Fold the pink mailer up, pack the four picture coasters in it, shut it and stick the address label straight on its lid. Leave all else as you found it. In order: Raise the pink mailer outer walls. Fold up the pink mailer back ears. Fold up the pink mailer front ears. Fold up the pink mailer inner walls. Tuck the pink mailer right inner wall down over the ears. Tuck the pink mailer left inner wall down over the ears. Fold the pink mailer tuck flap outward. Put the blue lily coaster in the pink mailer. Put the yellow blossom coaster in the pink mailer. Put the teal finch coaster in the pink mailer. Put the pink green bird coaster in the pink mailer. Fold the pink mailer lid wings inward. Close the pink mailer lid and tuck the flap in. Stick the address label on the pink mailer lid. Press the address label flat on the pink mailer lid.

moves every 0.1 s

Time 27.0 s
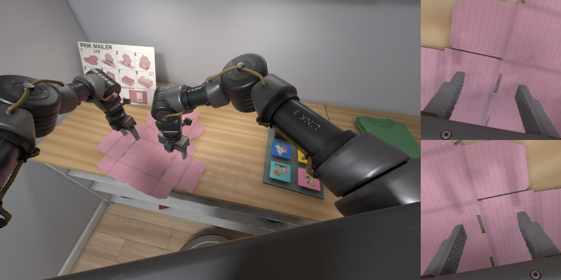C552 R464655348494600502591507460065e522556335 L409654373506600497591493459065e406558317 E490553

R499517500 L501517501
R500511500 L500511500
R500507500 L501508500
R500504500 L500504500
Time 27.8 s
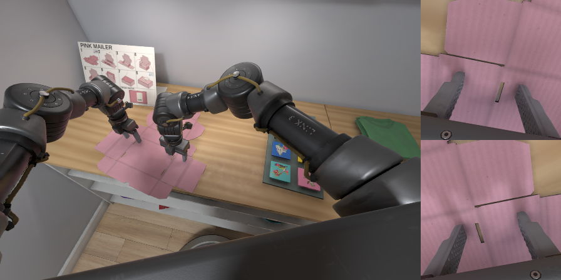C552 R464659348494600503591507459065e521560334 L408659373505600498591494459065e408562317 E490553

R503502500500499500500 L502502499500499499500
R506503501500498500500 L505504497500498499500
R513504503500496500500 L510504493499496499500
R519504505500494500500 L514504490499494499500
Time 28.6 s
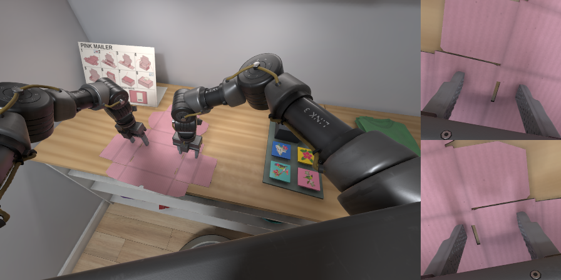C552 R479659352494600501597506476065e532558339 L419659368505600500597495476065e402560316 E490553

R532504514500488500500e527492508 L527504488499489498500
R531504515500489501500e526493508 L527504489499489498500
R531504516500489501500 L528504490499489498500
R531504518500489501500 L529504492499489498500
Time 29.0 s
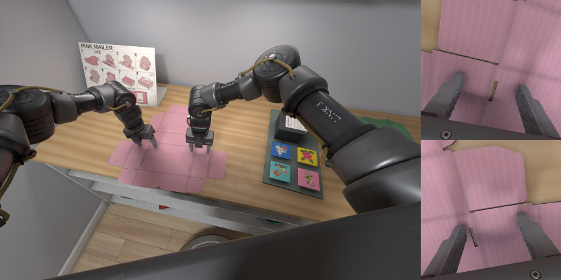C552 R491659358494600500599506491065e542555342 L429659364505600500599495491065e401561316 E490553

R529504519500489501500 L529504493499489498500
R528504520500489501500 L528504494499488498500
R528504521500488501500 L530504495499488498500
R527504521500489501500 L529504496499489498500
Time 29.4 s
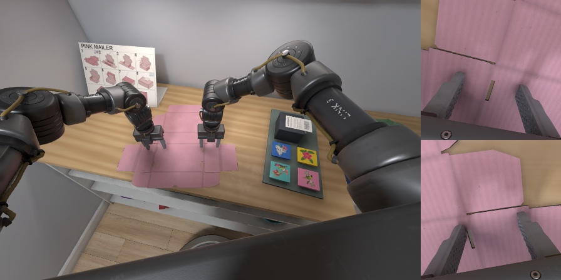C552 R501659365494600499600506507064e550553344 L440659362505600501600495507066e405563317 E490553

R523504520500491501500e518505502 L526504497499491498500
R518504517500492501500e513507503 L522504499500493498500
R513504512500494500500e509507501 L516504499500495498500
R508503508500496501500e507506502 L511503500500496498500
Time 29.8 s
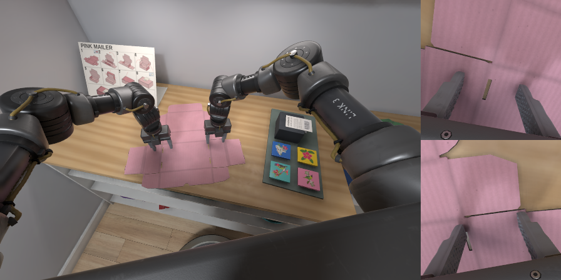C552 R508659371494600499598506516065e555554345 L447659361505600501599495516065e409564318 E490553

R504499505e508504501 L507499500
R503492504e508498502 L503492501
R505482510e507490502 L493482508
R511474519 L482474515
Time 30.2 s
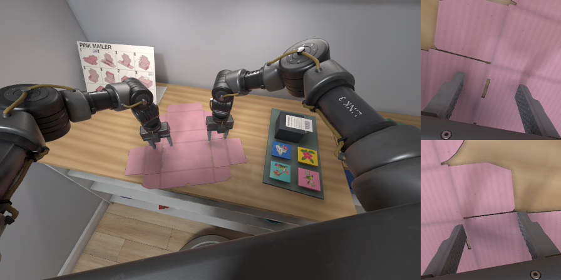C552 R510655373493600498598507517065e557553344 L446654362506600501598494517065e408562317 E490553

R515477528 L474478521
R517488530 L473488522
R512496522 L481495517
R506499510
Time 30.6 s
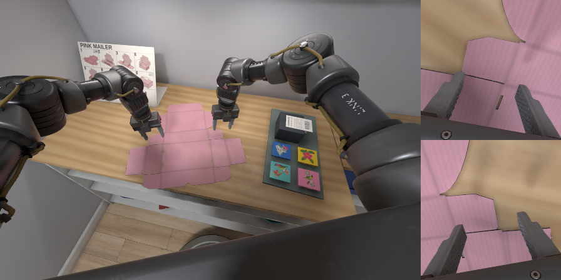C552 R515650383493600498598508517065e558550344 L437650369507600501598493517065e408558317 E490553

R501499501
hold
L500500499
hold
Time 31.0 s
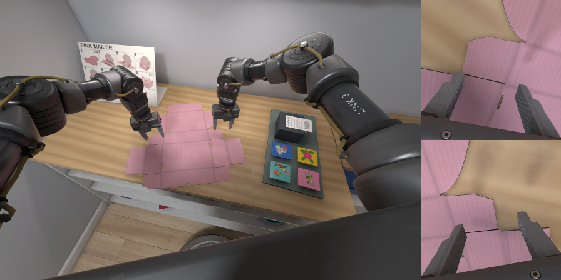C552 R515650383493600499598507517065e558550345 L437650370507600501598493517065e408558318 E490553

hold
R500501500 L500502500
R500501500
hold
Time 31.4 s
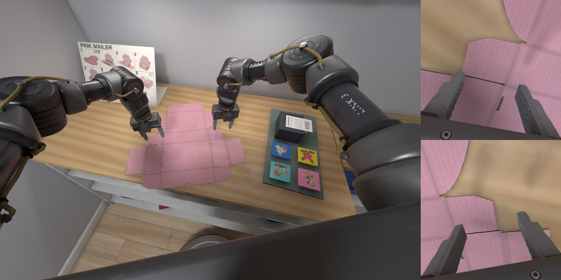C552 R515650384493600499598507517065e558550344 L437650370507600501598493517065e408558318 E490553

hold
R492505492500503500500 L492504501500503500500
R485510485500505500500 L485510501500505500500
R486516487500504500500 L487516500500504500500
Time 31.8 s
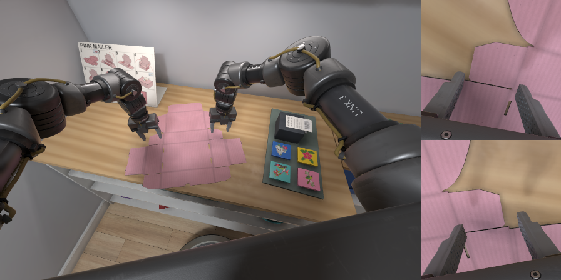C552 R512652380493600499599507513065e557551344 L433653370507600501599493513065e407559317 E490553

R493520494 L495520500500502500500
R497521499 L502521501
R498519500 L505519501
R495511500 L507511501
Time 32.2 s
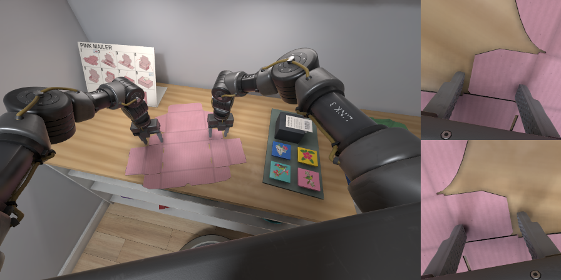C552 R510660380493600499599507512065e554557344 L434660370506600501599494512066e410564318 E490553

R493504498 L507505500
R491504498500500500500 L508504501
R492503499 L509503501
R493499499 L509499501
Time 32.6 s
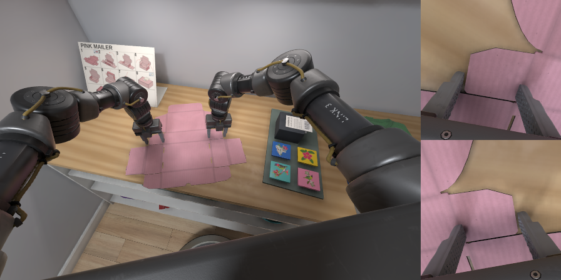C552 R509660379495600500599505512066e551558344 L435660371505600501599495512066e413564318 E490553

R495494499 L507495500
R495488500499500504500 L505489501500500496500
R493483499499500506500 L506484500501500494500
R491480498499500509500 L509479501501500492500
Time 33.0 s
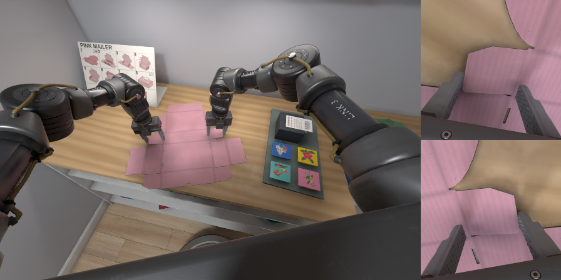C552 R508655379491600499599509511067e554556344 L436656370509600501599491512067e410562318 E490553

R488477498499500511500 L512477501502500489500
R482478498498500513500 L519478503502500487500
R476481497498499514490 L524481503502501485490
R472485496498499515500 L529485503501501485500
